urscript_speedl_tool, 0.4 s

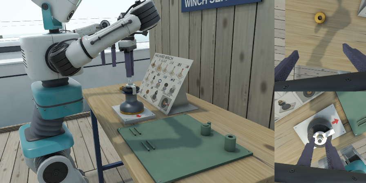R -47 225 1081, 0 100 0, -27 0 -96, 30. L -209 240 1520, 0 100 0, 63 0 -78, 125. Base. Camera 429, -1 28 96, 100 5 0

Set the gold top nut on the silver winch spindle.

speedl(in_tool([0.106, 0.111, -0.057, 0.00, 0.00, 0.00]), a=5) # right
rq_move(195) # right
speedl(in_tool([0.114, 0.018, 0.185, 0.00, -0.01, -0.96]), a=5) # left
rq_move(114) # left
set_base([0.000, 0.000, 0.000])
